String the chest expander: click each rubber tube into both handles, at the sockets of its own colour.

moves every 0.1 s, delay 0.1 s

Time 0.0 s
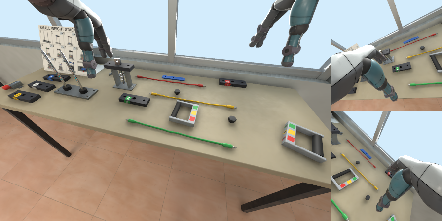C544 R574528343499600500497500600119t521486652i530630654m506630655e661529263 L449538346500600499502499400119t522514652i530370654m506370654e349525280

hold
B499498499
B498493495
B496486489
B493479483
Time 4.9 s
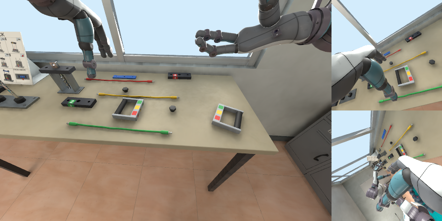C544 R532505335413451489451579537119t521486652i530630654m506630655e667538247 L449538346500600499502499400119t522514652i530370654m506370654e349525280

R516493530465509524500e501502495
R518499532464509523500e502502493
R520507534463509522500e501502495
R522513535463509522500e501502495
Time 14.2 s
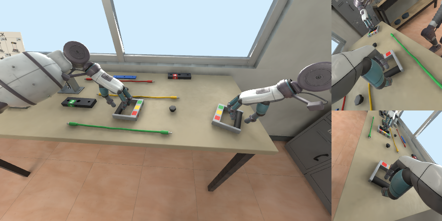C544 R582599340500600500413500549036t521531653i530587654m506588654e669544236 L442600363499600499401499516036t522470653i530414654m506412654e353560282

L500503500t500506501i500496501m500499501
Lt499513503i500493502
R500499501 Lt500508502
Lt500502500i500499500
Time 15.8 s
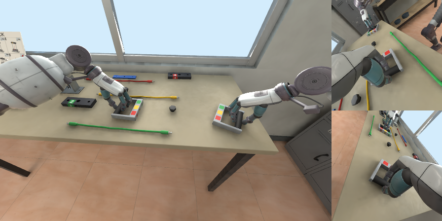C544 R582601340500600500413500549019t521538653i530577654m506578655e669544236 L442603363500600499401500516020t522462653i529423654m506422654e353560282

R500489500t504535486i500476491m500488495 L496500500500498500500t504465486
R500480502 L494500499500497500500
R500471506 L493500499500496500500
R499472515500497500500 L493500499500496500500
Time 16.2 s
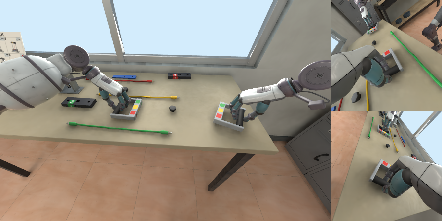C544 R582596340500600500413500549018t521539653i531577655m505578655e669544236 L440603363500600499401500513019t522462653i529422654m506422654e352560281

R499480527500492500500 L492500500500495500500
R499492536500488500500e486518541 L492500500500495500500
R499497540500486500500 L491500500500495500500
R499499539500486500500 L490500499500494500500
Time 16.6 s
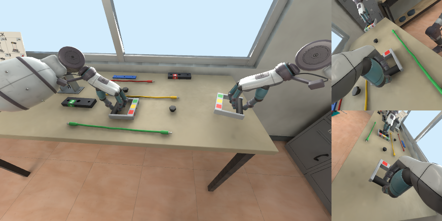C544 R582589352500600500407500537018t521539653i531577655m505578655e666549248 L437603363500600499400500506019t522462653i529422654m506422654e350560277

R499500538500486500500 L490499499500494500500
R499499539500485500500 L490499499501494500500
R499500539500485500500e474510545 L490500500501494500500
R499500539500486499500e472506544 L489500500500494500500
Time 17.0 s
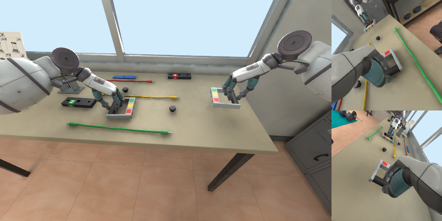C544 R582589368499600500401499517018t521539653i531577655m505578655e657557267 L433603363500600499400500497019t522462653i529422654m506422654e347559274

R499499539501486499500e470504544 L489499499500494500500
R499499539501486499500e467502544 L490499499500494500500
R499500539500485499500e465499542 L492500498500494500500
R499500539500485499500e462495543 L492500499500495500500
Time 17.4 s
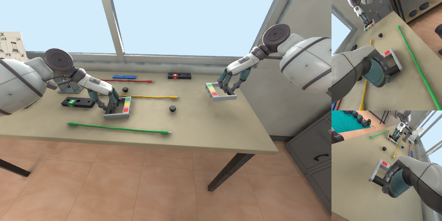C544 R582589382499600500400499499018t521539653i531577655m505578655e644559285 L429603362500600499401500490019t522462653i529422654m506422654e345558270

R499501539500486499500e460492542 L492501499500495500500
R500506536501488499500t504519491i499485493m501494498 L492500500500495500500
R500515529501492499500t504519492i499484494 L492499500500496500500
R500522519t500488505i499506503m500505504 L493499499500496500500
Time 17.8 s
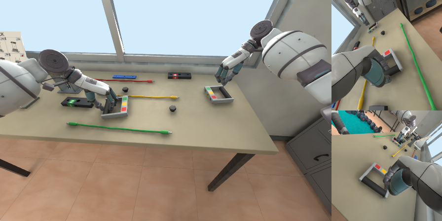C544 R582590399499600500403499477000t521556648i531566652m506566650e628556303 L426603362500600499402500482019t522462653i529422654m506422654e343557266

R501524509t500491505i499503503m499503504 L494499499500496500500
R501521502t500494505i498501502m499502504 L495499499500497500500
R501512500501500499500t500500502i499497501m500498501
R500500500499500500500t500503501i500495500m500497501 L501500500500501500500
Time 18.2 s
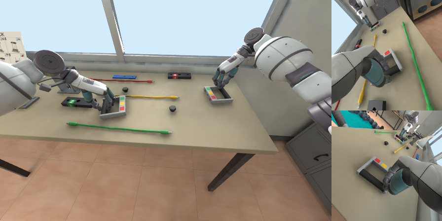C544 R582597403499600500403499475001t521548652i530570655m506569654e623558307 L423602362500600499403500477019t522461653i529422654m506422654e341556264

Rt501504499i500497499m500499500 L503501502500501500500
Rt503519493i500488495m500495497
Rt504531486i499480491m501490495
Rt505535483i499477489m501489495
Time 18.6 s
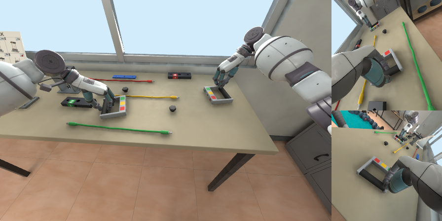C544 R582597403499600499403499475000t521551653i530565654m506566654e622557307 L424602362500600499402500478019t522462653i529422655m506422654e341556264

Rt504527487i498481491m501493497
Rt503522490i498485493m500496498 Lt502477493i500516495m500509497
Rt503505496i501498498m499507501 Lt500495499i500504499m500502499
Rt501480500i502518501m499520502 Lt500501500i500499500m500499500
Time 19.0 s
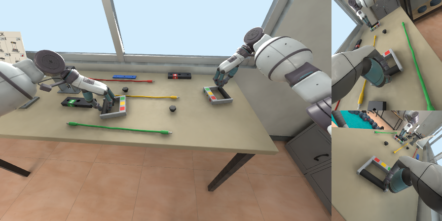C544 R582597403499600499403499475000t519555652i527566654m506562652e622558307 L424602362500600499402500478019t522462653i529422655m506422654e341556264

Rt500466502i502529502m499526503
Ri501528502m500523502 Li500499500m500499500
Rt500480501i501515500m500519501 Lt500500499i500499500m500499500
Rt501493500i500504499m501515500 Lt500503500i500496500m500496500
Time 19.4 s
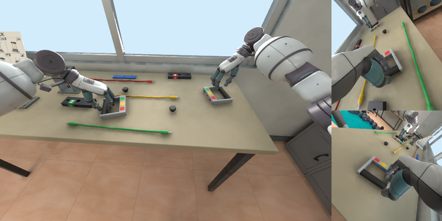C544 R582597403499600499403499476045t520525653i531593656m505587654e622558307 L424602362500600499402500478024t521464653i529420655m506420654e341556264

R500501500t501498500m501511500 Lt500508500i500492500m500493500
Rt501500500 Lt500511500i500490500m500490500
Ri499499500 Lt500511500i500490500m500489500
Rt500501500m500500501 Lm500493500
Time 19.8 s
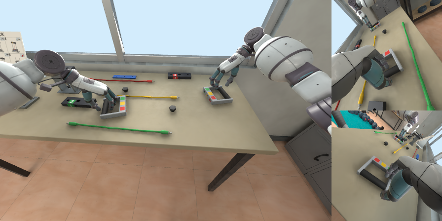C544 R582597403499600499403499476055t521521653i531595655m506599654e622558307 L424602362500600499402500478040t521472653i529412655m506412654e341556264

Rm500499501 Lm500497500
Rt500501501m500497501
Rt500501500m500497500
Rm500496500
Rm500496500
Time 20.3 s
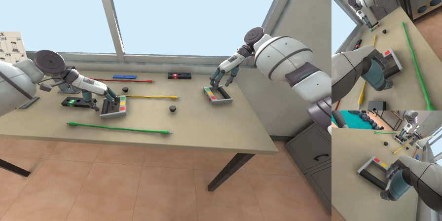C544 R582597403499600499403499475053t521522653i530594655m506597655e622558307 L424602362500600499402500478050t521477653i529407655m506407654e341556264

Rm500496500
R501500500m500496500
R500498500 L500498500
R500494500 L500493500
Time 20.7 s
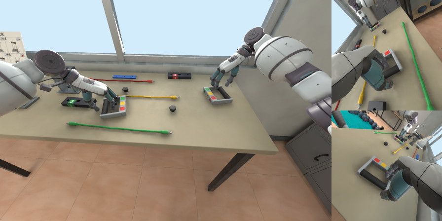C544 R582597403499600499403499475050t521523653i530594655m506593654e622558307 L424602362500600499402500478050t521477653i529407655m506407654e341556264

R500488500m499501500 L500487500
R500480500 L500480500
R500474500 L500475500
R500473500m500501500 L500473500
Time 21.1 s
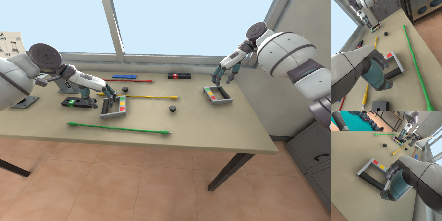C544 R582590403499600499403499475050t521523653i530594655m505593655e622556307 L424596362500600499402500478050t521477653i529407655m506407654e341555265

R500475500 L500475500
R500479500e501487501 L500479500
R500484500 L500484500
R500492500
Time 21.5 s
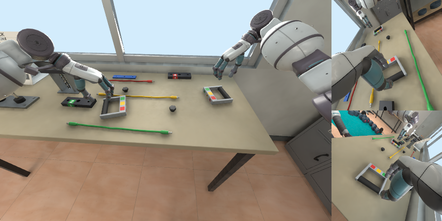C544 R582581403499600499403499475050t521523653i530594655m506593655e622551308 L424586362500600499402500478050t521477653i529407655m506407654e341553266

L500498500
hold
hold
hold
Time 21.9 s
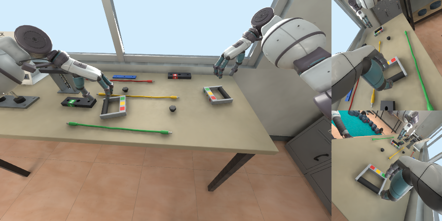C544 R582580403499600499403499475050t521523653i530594655m506593655e622550309 L424585362500600499402500478050t521477653i529407655m506407654e341552266

hold
R501500500 L501500500
R501500500 L501501500
hold
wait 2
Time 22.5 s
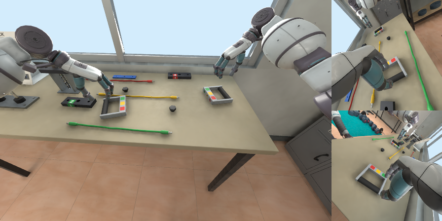C544 R582580403499600499403499475050t521523653i530594655m506593655e622550309 L424585362500600499402500478050t521477653i529407655m506407654e342552266

R504505498501502500500 L491501505e499497499
R508511497501504500500 L482503511e499497499
R511514497500505500500 L478504514501499500500
R509513498500504500500 L479504513
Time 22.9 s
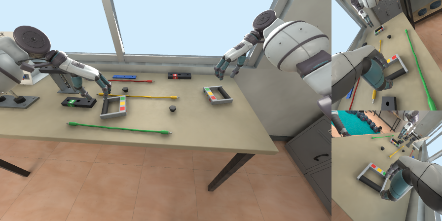C544 R584582402499600500402499479050t521523653i530594655m506594655e624551307 L419586365500600499402500478050t521477653i529407655m506407654e341551266

R508512498500504500500 L481503512
R506510498500504500500 L485502509
R504505499 L492501505
R502502499
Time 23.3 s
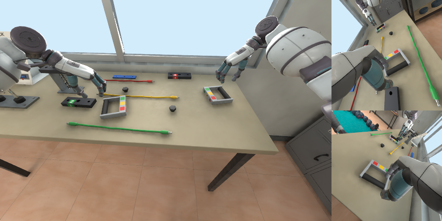C544 R587587401500600500401500485050t521523653i530594655m506594655e628554304 L412587369500600500403500477050t521477653i529407655m506407654e342552267

L500500500
hold
R499501499t500501501i500497500m500498500 L501501499t500498500i500503500m500502500
R496506493t500504501i500494500m500495500 L509504495t500495500i500506500m500505500
R492511486t500505500m500495500 L517509489
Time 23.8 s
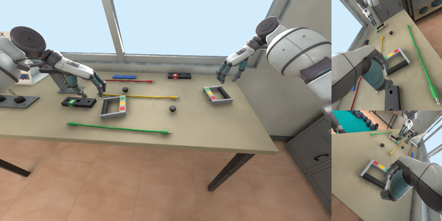C544 R587587401500600500401500485050t521523653i530594655m506594655e628554303 L412587369500600500403500477050t521477653i529407655m506407654e342552267

R491517482t500501500i500498500m500499500 L523514485t500496500m500504500
R491520483t501510498i500493498m500497499 L524517485500501500500t500497500i500503499m500501500
R494523488500500500500t500501500i500499500m500498500 L518522489t501486498i500510498m500505499e499503497
R496523494t500506499i500496499 L510525494t500499500i501500500m500501500e499503497
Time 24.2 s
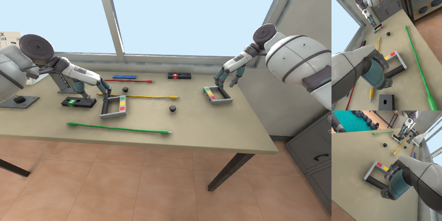C544 R584593395500600500401500485041t521527653i530587655m506589654e633559298 L420592364500600500403500478039t521472653i529413655m506412654e341554265

R499521498t499498501i500503501 L503523498t500494499i500503499m500503499e499506496
R500516499 L500519499t499506501i500494501m500498500
R500509500 L500510500
Rt500499500 L500504500m500498501
